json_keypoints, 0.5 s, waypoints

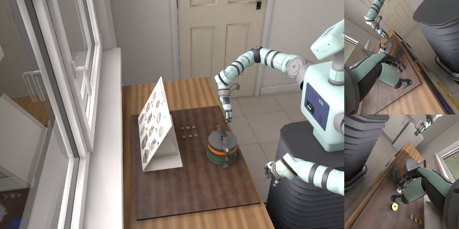R 397 -255 919, 0 1 -100, 12 99 1, 37, tips 13 14 105, 20 64 106, 5 64 105. L 351 217 966, 0 0 -100, -9 100 0, 30, tips 13 -18 105, 20 -60 105, 5 -61 105. Base. Camera 817 1013 1954, -8 -79 -61, -99 14 -4
{"right": {"points": [397.3, -255.6, 1038.6, 393.6, -282.8, 918.3, 400.4, -226.2, 918.8], "thumb": [12.9, 14.4, 104.7], "index": [20.3, 63.8, 105.6], "middle": [5.4, 64.0, 105.5]}, "left": {"points": [350.9, 217.0, 1085.5, 348.9, 241.5, 965.4, 353.3, 191.9, 965.6], "thumb": [12.9, -18.2, 104.9], "index": [19.8, -60.3, 105.2], "middle": [5.0, -61.0, 105.5]}, "base": [0.0, 0.0, 0.000]}

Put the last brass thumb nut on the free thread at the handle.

{"right": {"points": [460.2, -263.2, 970.9, 456.7, -291.0, 850.9, 464.4, -235.7, 850.9], "thumb": [12.9, 15.4, 104.7], "index": [20.3, 64.3, 105.6], "middle": [5.4, 63.9, 105.5]}, "left": {"points": [350.4, 217.1, 1085.6, 348.4, 241.6, 965.5, 352.8, 192.0, 965.7], "thumb": [12.8, -18.3, 104.9], "index": [19.8, -60.3, 105.1]}, "base": [-0.1, 0.0, 0.000]}
